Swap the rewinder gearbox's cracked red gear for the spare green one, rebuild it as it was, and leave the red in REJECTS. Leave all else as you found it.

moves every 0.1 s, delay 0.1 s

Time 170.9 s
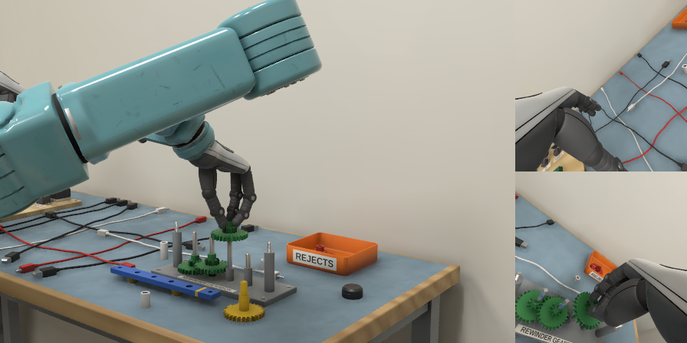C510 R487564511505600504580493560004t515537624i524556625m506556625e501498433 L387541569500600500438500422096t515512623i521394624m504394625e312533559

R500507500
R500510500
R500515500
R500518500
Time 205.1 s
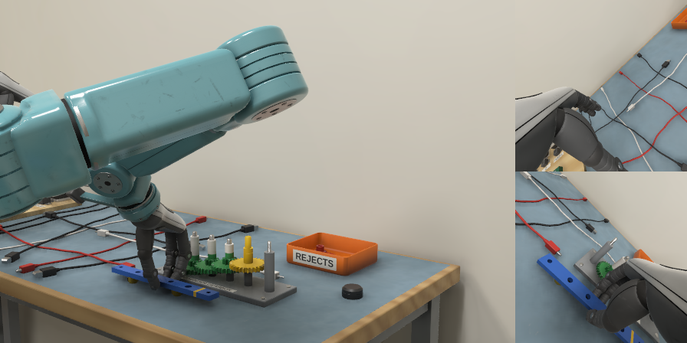C510 R462586506500600500561500579017t515530624i524563625m506562625e499505447 L387541569500600500438500422096t515512623i521394624m504394625e312533559

R500489500
R504481502
R511473504
R520469508e502480479
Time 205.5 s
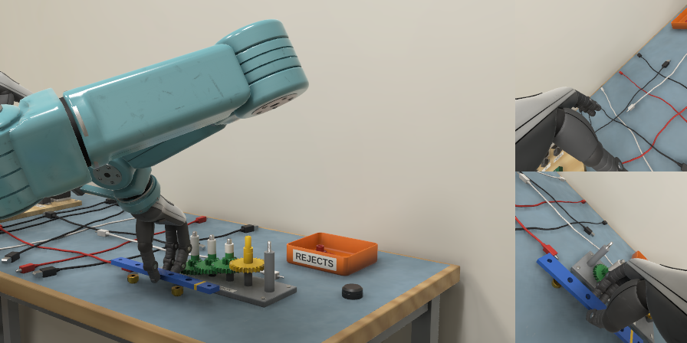C510 R462582506500600500561500579017t515530624i524563625m506562625e499503445 L387541569500600500438500422096t515512623i521394624m504394625e312533559

R529467511
R533467512
R534469512500500499500
R531477511
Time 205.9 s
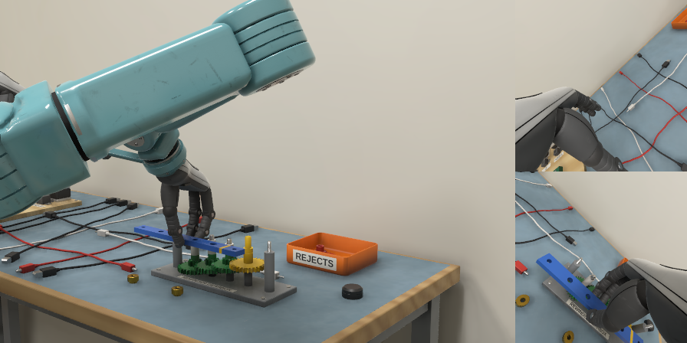C510 R473569510499600500561501579017t515530624i524563625m506562625e500496435 L387540569500600500438500422096t515512623i521394624m504394625e312533559

R525489509
R517500506
R508508503
R502509501
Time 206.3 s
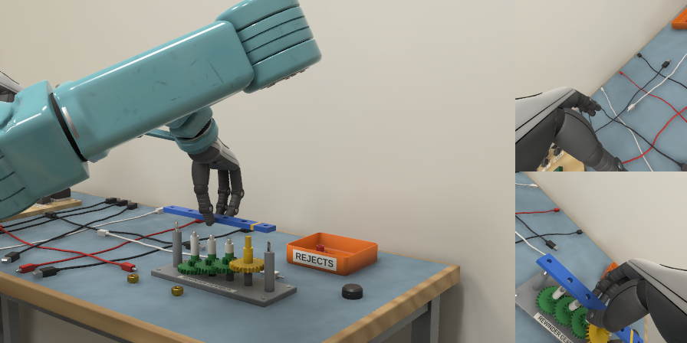C510 R483563514500600500561500579017t515530624i524563625m506562625e501496431 L387541569500600500438500422096t515512623i521394624m504394625e312533559

R500505500
hold
hold
R501501500
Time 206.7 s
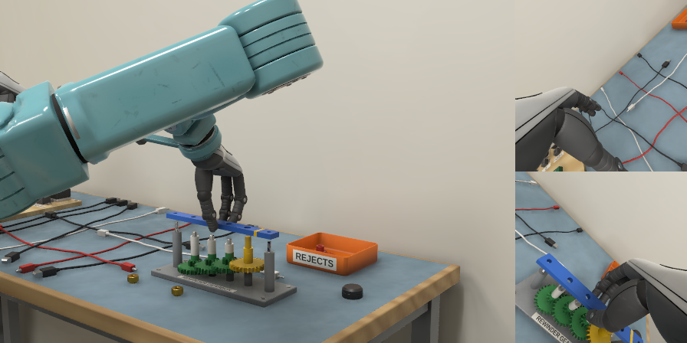C510 R484565514500600500561500579017t515530624i524563625m506562625e502497432 L387540569500600500438500422096t515512623i521394624m504394625e312533559

R501502500500501500500
R501504500e499497501
R500505501e499499503
R500505501
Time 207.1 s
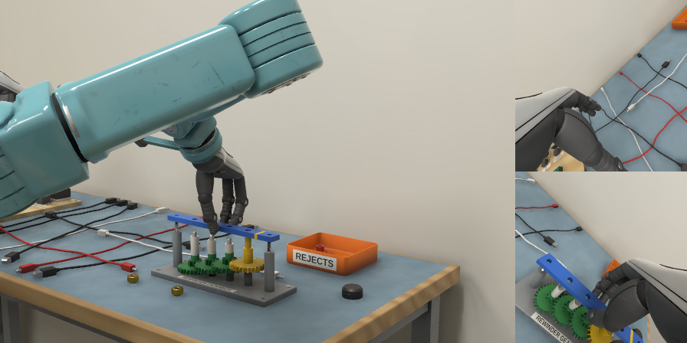C510 R484567514500600500562500579017t515530624i524563625m506562625e501497432 L387540569500600500438500422096t515512623i521394624m504394625e312533559

R500506500
R500504500
hold
hold
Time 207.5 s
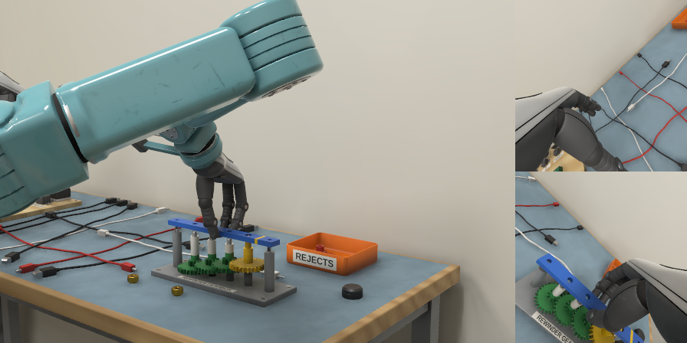C510 R484568514500600500562500579017t515530624i524563625m506562625e502498433 L387541569500600500438500422096t515512623i521394624m504394625e312533559

hold
R500502500
R500504500
R500505500
R500505500
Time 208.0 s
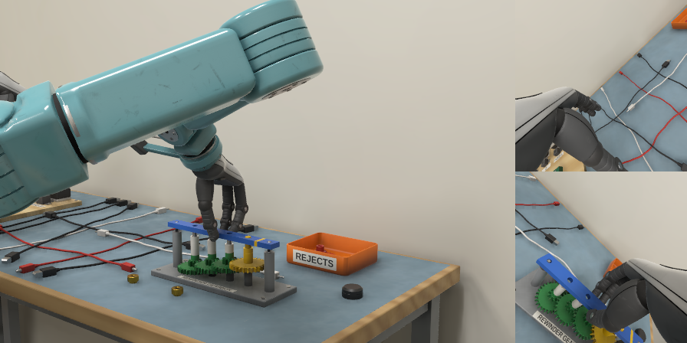C510 R484570514500600500562500579017t515530624i524563625m506562625e502498433 L387541569500600500438500422096t515512623i521394624m504394625e312533559

R500505500
R500504500t501508498i499497499m500496498
R500502500t500503500i500499500m500498500
R500501500500499500500t500499500i500501500m500501500
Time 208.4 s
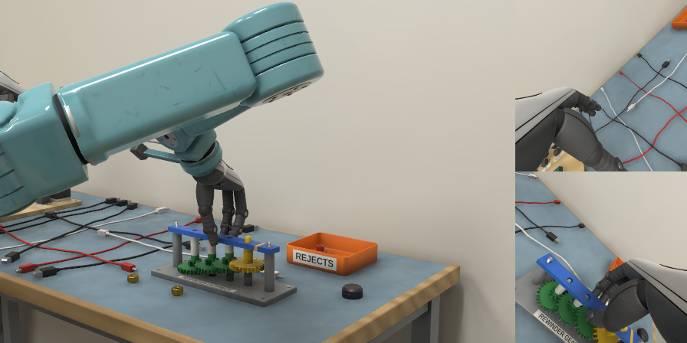C510 R484571514500600500562500579018t515530624i524563625m507563625e502500433 L387541569500600500438500422096t515512623i521394624m504394625e312533559

Rt500499500i500501500
Rt500498500i500502500m500502500
Rt500498500i500503500m500503500
Rt500495500i500506500m500507500
Rt500495500i500506500m500507500
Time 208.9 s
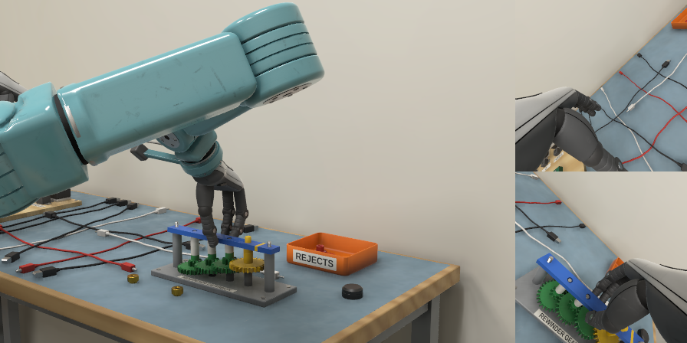C510 R484572514500600500561500579023t515527625i524565625m507565626e502500433 L387541569500600500438500422096t515512623i521394624m504394625e312533559

hold
hold
R500492500
R499483500500499500500t500502500i500497500m500497500
